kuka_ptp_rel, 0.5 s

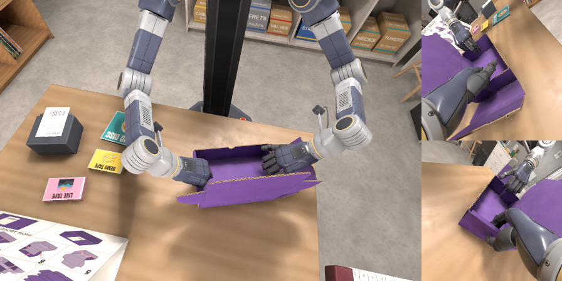R joints 25 48 -42 63 71 -93 -80, 531 -118 804, 4 7 -100, -11 99 6, 6, tips 15 36 123, 23 57 124, 6 57 124, -10 43 54, -22 42 51. L joints 44 52 -67 79 80 -82 -60, 495 142 812, 0 -2 -100, -11 99 -2, 0, tips 64 -96 80, 22 -68 98, 5 -70 103, -12 -65 98, -30 -58 85. Torso joints 516. Base. Camera 786 -120 1475, -50 6 -86, 3 100 5

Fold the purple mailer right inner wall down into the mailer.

R: PTP_REL {A1 -0.69, A2 0.60, A3 -0.50, A4 -0.75, A5 -0.59, A6 -0.25, A7 0.27}
R: GRIP(0.1)
R: SET_thumb({thumb_x -1.7, thumb_y -1.3, thumb_z 0.1})
R: SET_index({index_x 0.2, index_y 0.9, index_z -0.7})
L: PTP_REL {A1 -0.06, A2 0.05, A3 0.03, A4 -0.08, A5 0.04, A6 -0.01, A7 -0.01}
